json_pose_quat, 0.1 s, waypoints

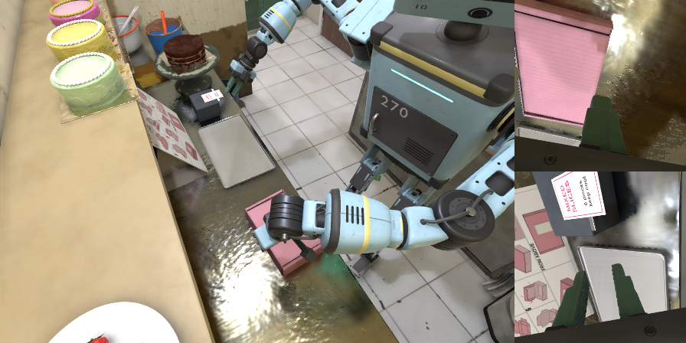R 324 -653 950, 66 -8 -75, -74 12 -66, 28. L 599 17 998, -1 -24 -97, 100 -8 1, 0. Base. Camera 773 259 1682, -31 -52 -79, -82 57 -6
{"right": {"position": [0.324, -0.653, 0.950], "rotation": [0.240, -0.607, 0.711, -0.263], "gripper": 0.028}, "left": {"position": [0.599, 0.017, 0.998], "rotation": [0.085, 0.730, 0.673, -0.086], "gripper": 0.000}, "base": [0.000, 0.000, 0.000]}

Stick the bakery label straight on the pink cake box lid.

{"right": {"position": [0.312, -0.712, 0.950], "rotation": [0.245, -0.600, 0.706, -0.287], "gripper": 0.023}, "left": {"position": [0.598, 0.017, 0.997], "rotation": [0.084, 0.730, 0.673, -0.086]}}
